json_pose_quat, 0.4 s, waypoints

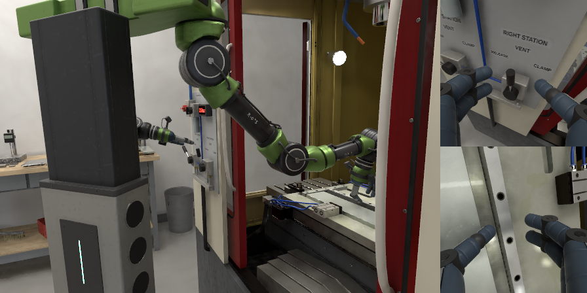R 553 -658 51, 50 -17 -85, 56 -69 46, 36, tips 0 -31 147, 12 22 146, -12 22 146. L 481 81 251, 86 -39 -34, -41 -91 0, 51, tips 0 35 145, 12 -34 147, -12 -34 147. Camera -624 -575 422, 90 40 -15, 40 -92 -3
{"right": {"position": [0.553, -0.658, 0.051], "rotation": [0.176, 0.895, 0.353, 0.209], "gripper": 0.036, "thumb": [0.000, -0.031, 0.147], "index": [0.012, 0.022, 0.146], "middle": [-0.012, 0.022, 0.146]}, "left": {"position": [0.481, 0.081, 0.251], "rotation": [0.122, 0.801, -0.174, 0.560], "gripper": 0.051, "thumb": [0.000, 0.035, 0.145], "index": [0.012, -0.034, 0.147], "middle": [-0.012, -0.034, 0.147]}}

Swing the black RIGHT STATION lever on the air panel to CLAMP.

{"right": {"position": [0.596, -0.624, 0.090], "rotation": [0.246, 0.928, 0.209, 0.185], "gripper": 0.028, "thumb": [0.000, -0.024, 0.146]}, "left": {"position": [0.482, 0.080, 0.250], "gripper": 0.052}}
